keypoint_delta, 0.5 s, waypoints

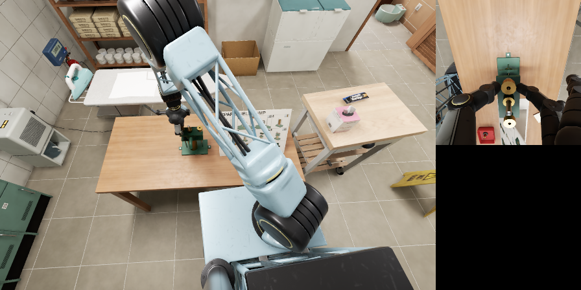R -203 847 588, 0 100 0, 2 0 100, 30, tips 0 -27 175, 30 116 164, 0 26 178, -30 113 166. Base. Camera 1882, 0 87 49, 100 0 0

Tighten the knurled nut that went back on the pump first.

R502464500501500491501500510t500495500i500507494m500504500r500510492 B500500500
